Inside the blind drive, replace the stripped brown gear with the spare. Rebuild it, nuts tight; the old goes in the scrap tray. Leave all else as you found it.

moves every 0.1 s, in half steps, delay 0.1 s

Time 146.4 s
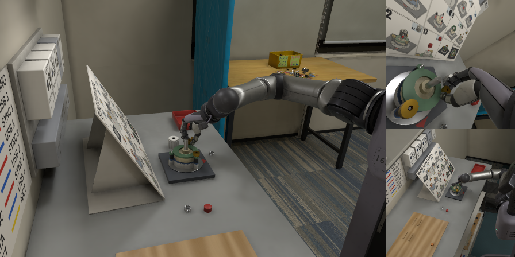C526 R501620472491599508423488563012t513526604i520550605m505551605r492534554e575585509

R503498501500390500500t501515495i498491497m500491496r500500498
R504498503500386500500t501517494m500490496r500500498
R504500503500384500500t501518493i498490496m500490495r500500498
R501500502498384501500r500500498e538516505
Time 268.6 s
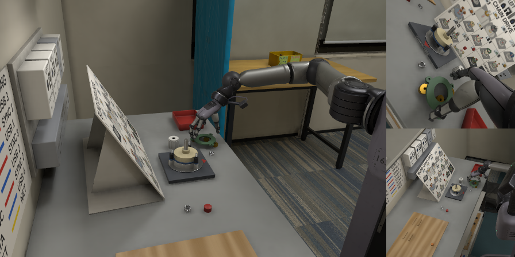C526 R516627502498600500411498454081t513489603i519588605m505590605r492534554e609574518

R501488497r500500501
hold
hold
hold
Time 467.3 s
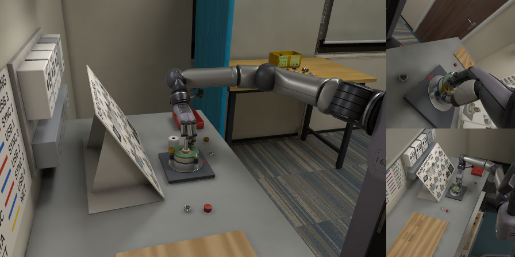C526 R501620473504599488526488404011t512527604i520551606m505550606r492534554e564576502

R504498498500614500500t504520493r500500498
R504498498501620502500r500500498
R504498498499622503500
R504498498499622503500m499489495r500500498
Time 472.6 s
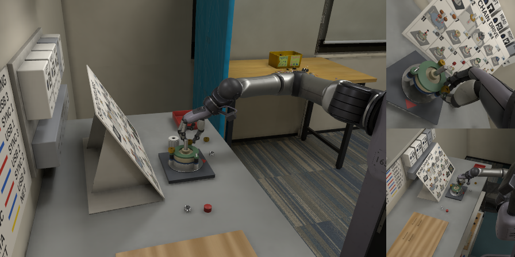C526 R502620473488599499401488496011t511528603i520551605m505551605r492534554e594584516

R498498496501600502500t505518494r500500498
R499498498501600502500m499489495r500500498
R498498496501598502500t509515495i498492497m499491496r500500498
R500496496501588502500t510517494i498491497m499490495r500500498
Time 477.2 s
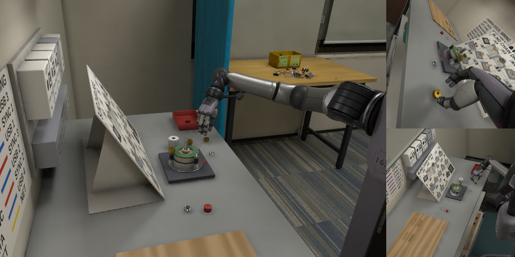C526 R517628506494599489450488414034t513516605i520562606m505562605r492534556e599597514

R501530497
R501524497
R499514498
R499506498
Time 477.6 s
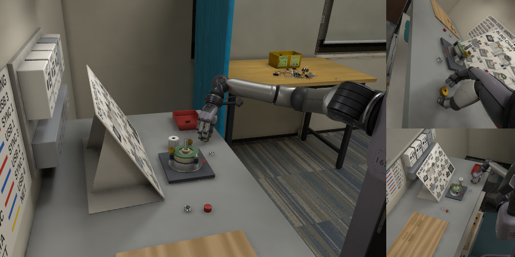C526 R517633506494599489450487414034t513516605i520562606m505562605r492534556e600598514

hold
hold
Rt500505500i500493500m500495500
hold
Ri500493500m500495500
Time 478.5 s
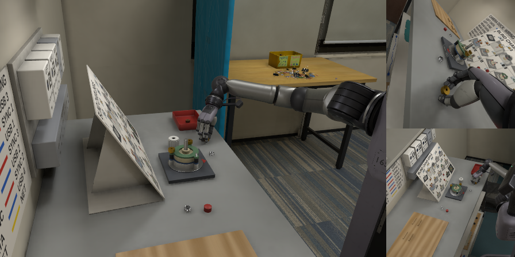C526 R517634506494599489450488414019t513521605i520552606m505555605r492534556e600598514

Rt500501500i499498499m500495500
Rm500494500
Rt500503499i499497498m500498499
Rt500509498i499492498m500498498r500500499
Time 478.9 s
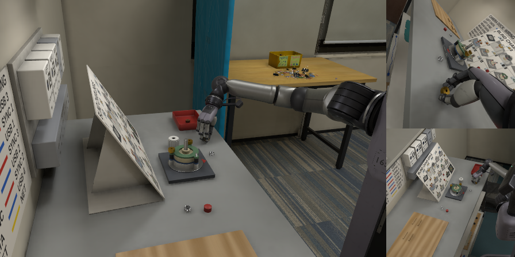C526 R517634506494599489450488414014t513522605i520549606m505549606r492534556e600598514

Rt501515496i499490498m500496497r500500497
Rt501518495i498490497m499494497
hold
R501496497r500500498
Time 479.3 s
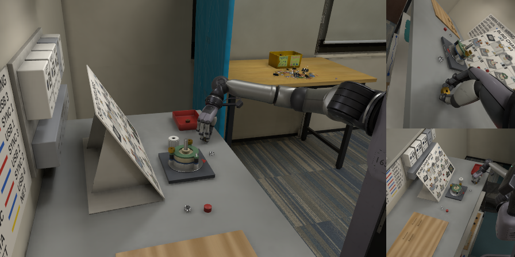C526 R517634506494599489450488414012t512524605i521547606m506549605r492534553e600598514

R501490497r500500498
R501482497t502512497i499494498m500495498r500500498
R499476498t503512497r500500498
R499470498r500500498e495500498
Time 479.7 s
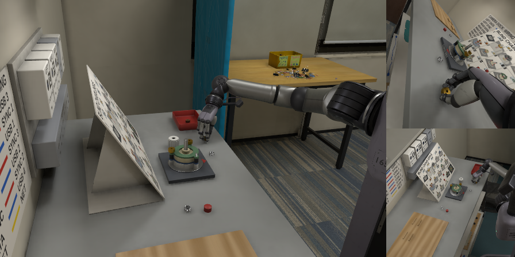C526 R517633506494599489450487414011t511524605i520546606m505549605r492534551e600598514

R499466498r500500498
R501468497
Ri498493498r500501498
R501490497
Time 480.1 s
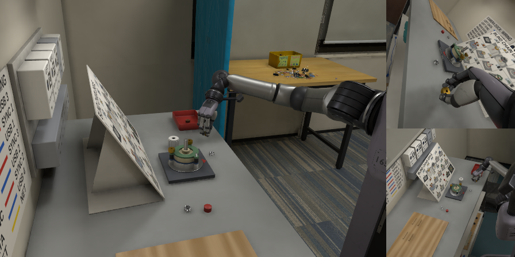C526 R517628506494599489450487414012t512524605i521547606m505549605r492534549e599597514

hold
hold
Rr499501499
R499488498500496500500
R499466498500490500500
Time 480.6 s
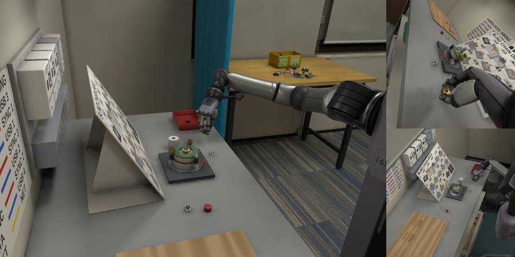C526 R517627506494599489450487414012t512524605i521546606m505549605r492535547e599597514

R500438496500482500500
R500414491500472500500
R497408477500460500500
R491416455500448500500t503513496
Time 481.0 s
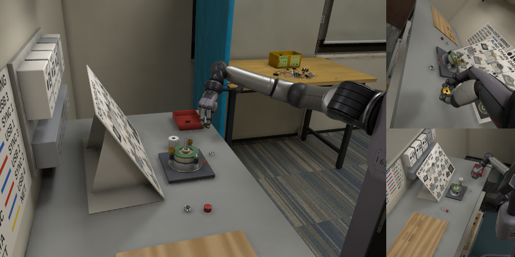C526 R517618505495599488458487410012t512524605i521546606m505549605r491536547e596594515

R484438425500434500500t503515496i498492497
R479462392500422500500t503513496
R474482370500414500500t502512497i498493497
R472492357502410499500
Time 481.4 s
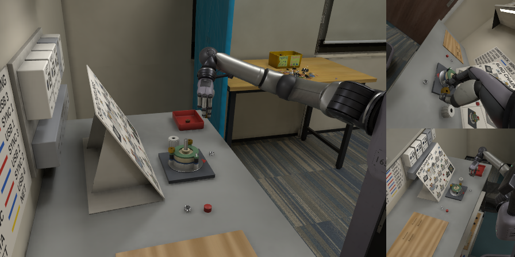C526 R515607495499599487493487401011t513524605i521546606m505549605r491536547e584586513

R473498354502410499500t502513496
R473500354499410498500t503515496i497492497
R478508368499414498500t503516495i497491497m500494497
R481524391499422498500t503517495
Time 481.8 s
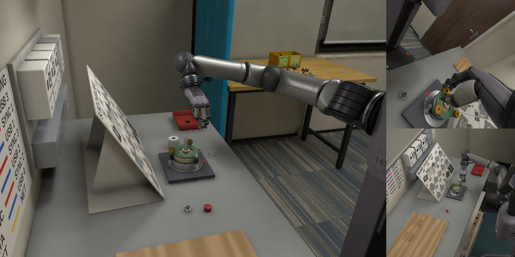C526 R510606470506599489545488412011t513524605i521547606m505549605r491536547e566576504

R489538425500436500500
R493546456498454501500t502516495i498490496
R499540480498472501500
hold
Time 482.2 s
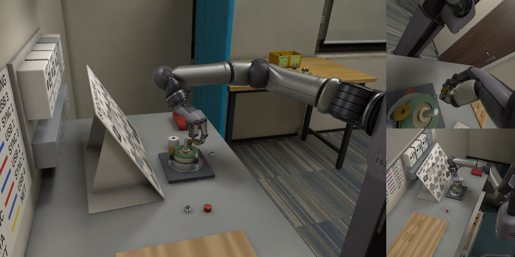C526 R507612455511599492577487437011t513524605i520547606m505549605r491536547e553570491

Rt502514496i498492497m500495498
Rt502512497i498493498m500496499
hold
hold
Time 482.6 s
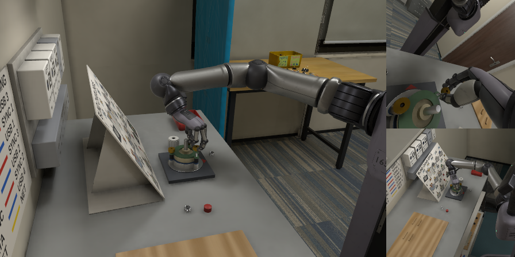C526 R507615454511599492580486442011t512524605i521547606m506550605r491536547e552570489

Ri498492497m499495498
hold
R503498501
hold
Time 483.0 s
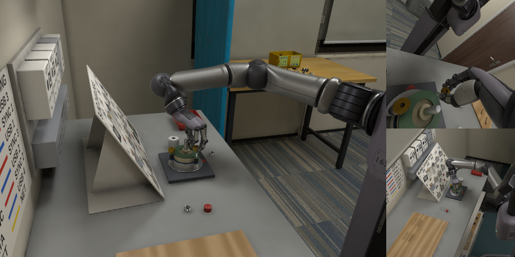C526 R507615454511599492580487442011t512524605i520547606m505550605r491536547e552570489

hold
hold
R502502499503498501500
R502506499
R502510499
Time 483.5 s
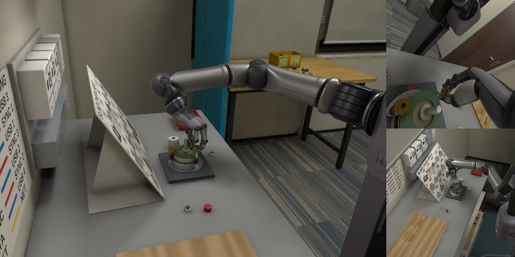C526 R507615455511599493580487442011t512524605i520547606m505550605r491536547e552570489

R502510499
R502510499
R502510499
hold
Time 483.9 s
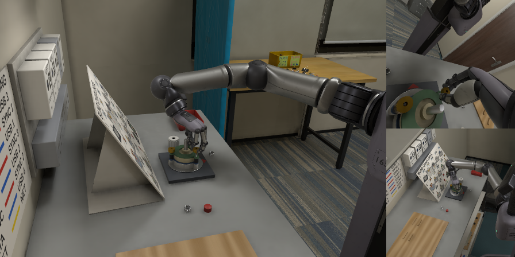C526 R507617455511599494581487442011t512524605i520547606m505550605r491536547e552570489

hold
R502500499
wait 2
R502502499
R502506499
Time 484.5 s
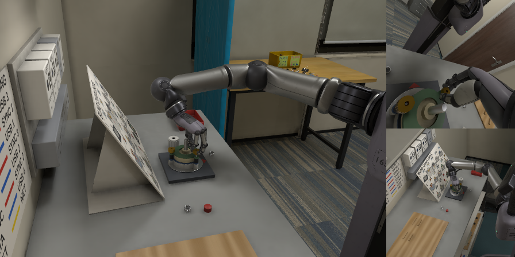C526 R507618455511599494581487442011t512524605i520547606m505549605r491536547e552571489

hold
hold
Rm500494497
hold
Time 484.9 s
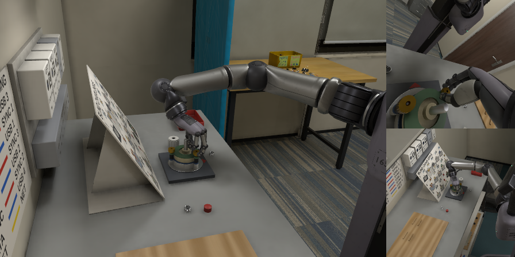C526 R507619455511599494581487442011t513525605i520546606m505550606r491536547e552571489

hold
R499498498500524500500t502515495i498491496m500492496
R497500499498552501500t502516495
R498500501498582501500t502517494i498490496m500491496
R498498501498602501500t502518494i497489496m500490495
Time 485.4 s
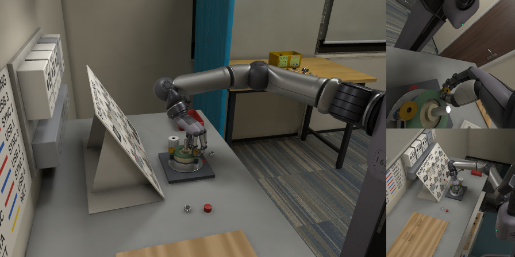C526 R507619455509599492569488429010t513526604i521547606m505551606r491536547e553571492

R500498500498616501500t502520493i496487495m499488494
R500498500498622501500m499487494
R502498499498622501500
R500498500498622501500e604540555
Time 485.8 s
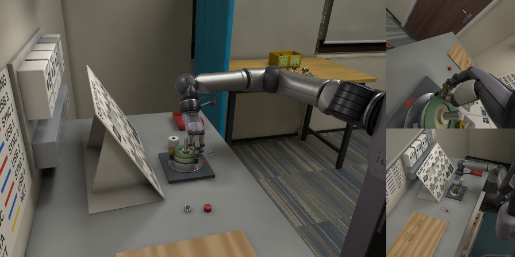C526 R507619454502599488511488401010t513527604i520548606m505551606r491536547e568578505

R500498500498622501500
R500498500499622503500
R500498500499620503500
R501498502499616503500e548496516
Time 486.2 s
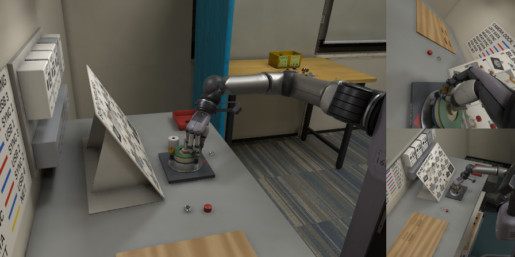C526 R507619454493599491443488419010t513527604i520548606m506551606r491536547e584584513

R503500501498614501500
R502498499498616501500
R502498499499618503500
R502498499501620502500
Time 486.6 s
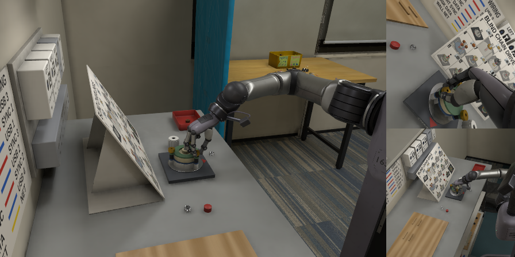C526 R507619454489599497405489473010t513527604i520548606m506551606r491536547e589583515

R502498499501622502500
R501498502501622502500
R503498501502610504500
R503498501504592503500
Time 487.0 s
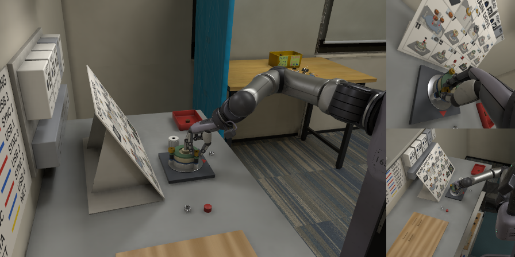C526 R507619454489599504410488541010t513527604i520548606m506551606r491536547e575579509

R504498500503562501500
hold
hold
hold
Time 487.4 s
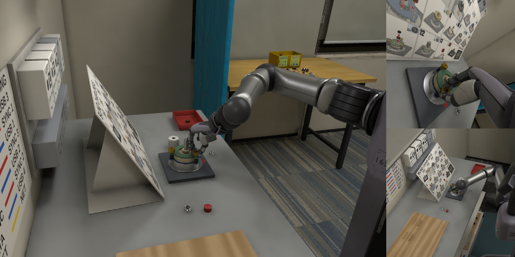C526 R506619454490599508429487569010t513527604i520548606m506551606r491536547e563575502

hold
Rt500512496i499491497m499492496
R504498500502494499500t500502500i500498500m500498500
R505494502502472499500t500499500i500501500m500501500
R505488502500444500500t500498500i499502500m500502500
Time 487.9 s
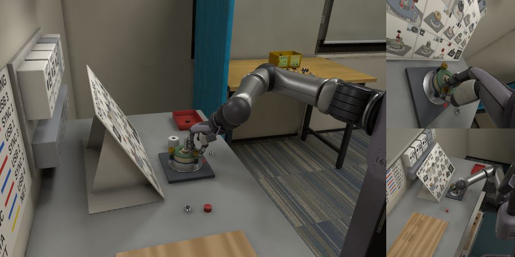C526 R507619454490599509428487568012t513525605i521549607m505551606r491536547e563575501

R505486502500416500500t500497499i499503499m500503499
R505484502500394500500t499494500i499507499m500506500r500499501
R504488503500384500500t499493500i500511498m500506500r500499504
R501492502500378500500t499497500i499509498r501498505
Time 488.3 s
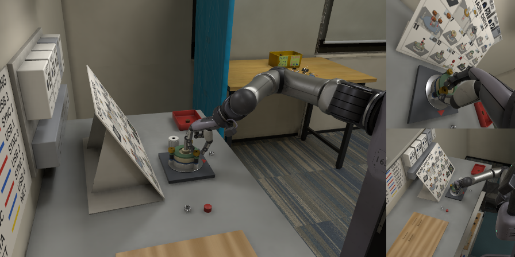C526 R507617454489599503404488526022t513521604i520554606m506556606r491536547e574579509

R501496502499378503500i500504499m500502499r501498506
R498496501497378504500i500499500r500499505
R498496501497382504500t500501500
R496496502496384502500
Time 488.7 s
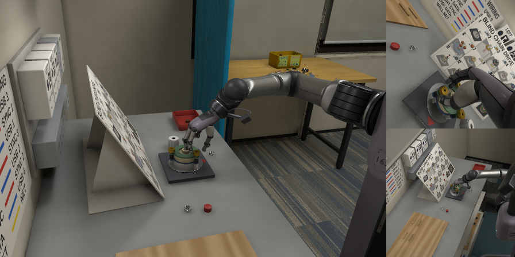C526 R508617454490599495411489456028t513519604i520560605m505559605r492533554e589584515

R496496502498384501500r500500501
R496498500498382501500
R496496497498380501500
R498498496496378502500
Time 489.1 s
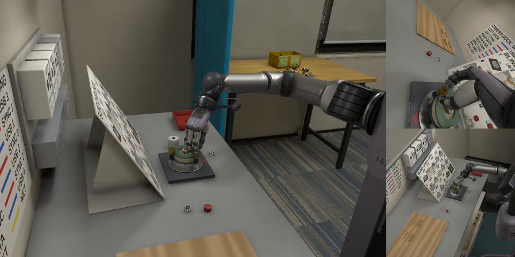C526 R507617455496599489460489409027t513519604i520559605m505559605r491534555e584584513

R498500496498378501500
R498506496498380501500
R498508496498390501500
R498510496498406501500
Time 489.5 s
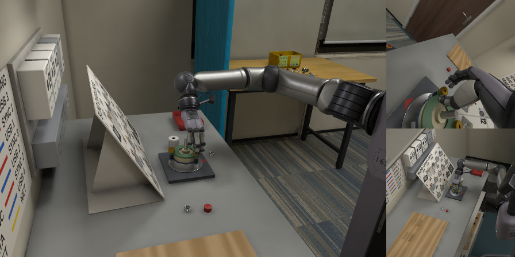C526 R507617455504599488530487405027t513520604i520559605m505559605r491534555e567577505

R499508498500438500500
R501504497500468500500
hold
hold
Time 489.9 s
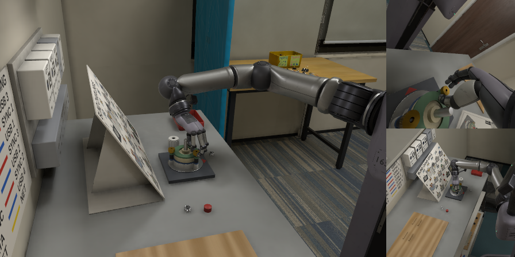C526 R507619454508599489561486422026t513520604i520559605m505559605r491534555e557572496

hold
R500500500503502501500t499502500i500497500m500497500
Rt499504500i500496500m500495500
R500500500501502502500t499504500i500496500
R502500499500504500500t500504500i500496500m500495500
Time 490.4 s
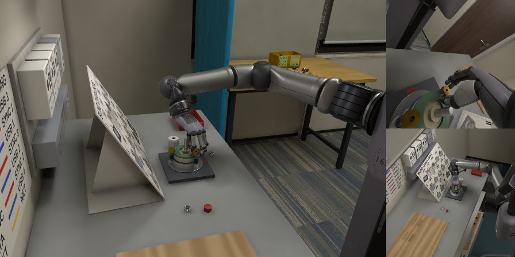C526 R507619455508599490561487421022t513522604i520557605m505557605r491534555e557572496

Rt500504500i500496500m500495500
R502498499500508500500t500504500i500496500m500495500
R502498499500522500500t500499500i500495500m500501500
R502500499500546500500t500501500i500499500m500499500
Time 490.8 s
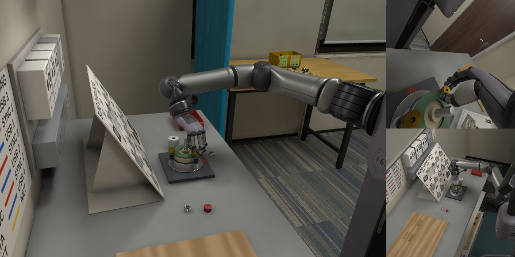C526 R507619455508599490559487420015t513525605i520552605m506553606r491534555e557573496

R503500501500576500500t501509498i499497499m499495498r500500499
R503500501500600500500t502517494i499494497m499491496r500500497
R504498500500616500500t502515495
R504498498500620500500t502515494i498492497m500492496e606548558
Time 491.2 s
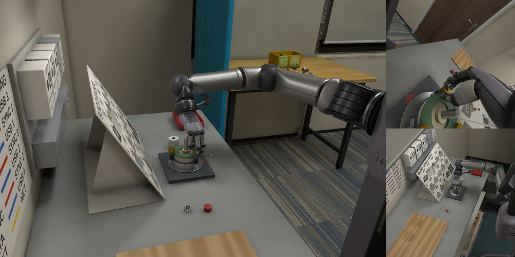C526 R507619455504599488525488404012t513527604i520552605m505552605r491534554e566577504

R504498498498622501500t502517494i498491497m500491496r500500498
R503498496499622503500t502519493i498490497m500490496r500500498
R503496496499618503500r500500498
R503496496498614501500t502518493r500500498
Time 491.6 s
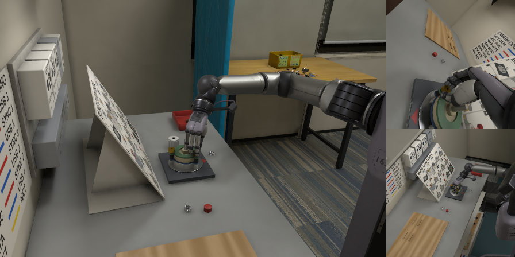C526 R507619455495599490455489412011t513528604i520552605m505551605r491534551e584584513

R502498495498614501500r500501498e524500508
R502498495498618501500
R500498496498622501500
R498498496499624503500i498489496r500501498
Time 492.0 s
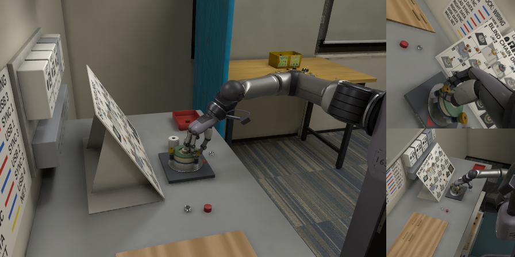C526 R507619455490599496409489460010t513529604i520551605m505551605r491534549e589584515

R498498496501626502500
R498496496501624502500
R498496496503612501500
R499496498503594501500
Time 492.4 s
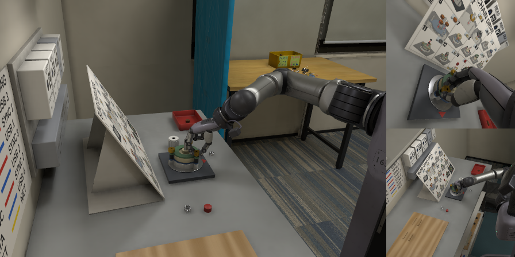C526 R507619454489599503406488531010t512528604i521551605m505551605r491535547e576580510

R499496498503562501500
R500496500503534501500
R500496500502512499500
hold
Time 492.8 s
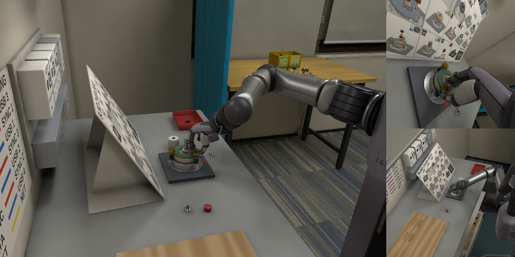C526 R507619454490599508428487568010t512528604i521550605m505551605r491535547e564576502

hold
Rt503517494i498492497m500492497r500501500
R500496500500494500500t501507498i499497499m500497499
R500492500500472500500t500499500i500501500m500501500r500499500
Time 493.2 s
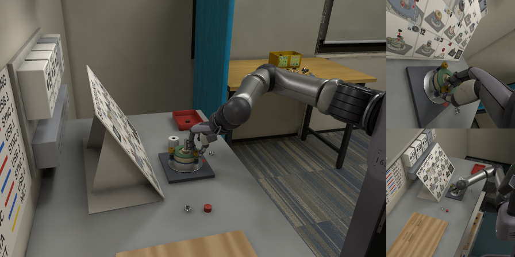C526 R507619454491599508428488569011t512527604i521550605m505551605r491536547e563576502

R501488502500444500500t500498500i500502500m500502500r500499500
R503484501500414500500t500498500i500503500m500503500
R504484503500396500500t500497500i500504500m500504500
R503488501500384500500t500495499i500506500m500506499r500499503
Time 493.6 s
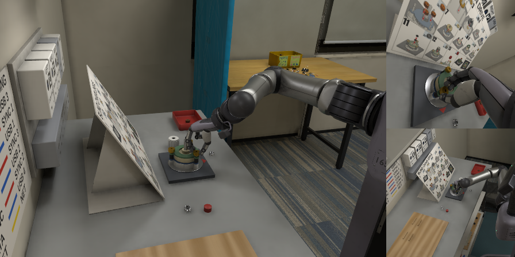C526 R507618454489599505409488540017t512524605i520553605m505553606r491535547e570579507

R503494501501380502500t500496500m500505500r500499504
R501498502499380503500m500503500r500499505
R499498503498380501500r500499505
R499498503498380501500r500500504
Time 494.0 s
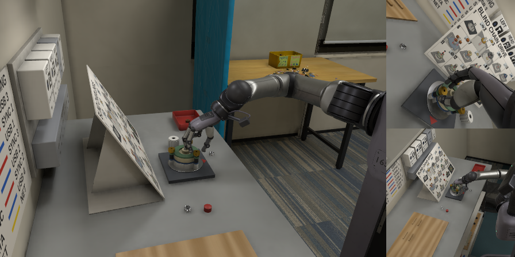C526 R507617454489599497405489471026t512520604i520558605m505559605r491534551e587585514

R496498502498380501500r500500503
R496496500496380502500
R496496497496380502500
R498498496498378501500
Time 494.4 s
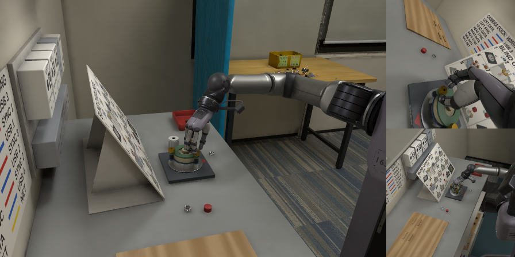C526 R507617455494599490447489416027t512519604i520558605m505559605r491534555e586585514

R498498496498378501500
R498502496498378501500
R498506496498382501500
R498510496498392501500
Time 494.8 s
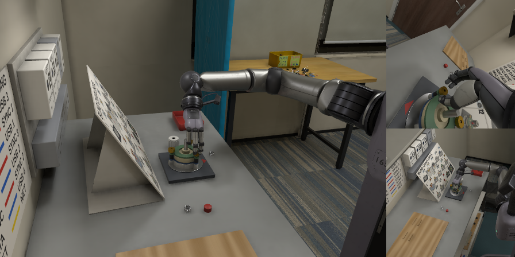C526 R507617455502599488516488402027t512520604i520558605m505559605r491534555e571580507

R498510496500408500500
R501508497500440500500
R501502497
hold
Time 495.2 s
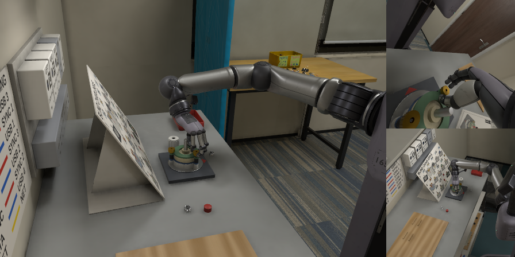C526 R507619454508599490561487422026t513520605i520558605m505559605r491534555e557573496

hold
hold
Rt499505500i499496500m500495500
R500502500
R500502500500502500500i500496500m500495500
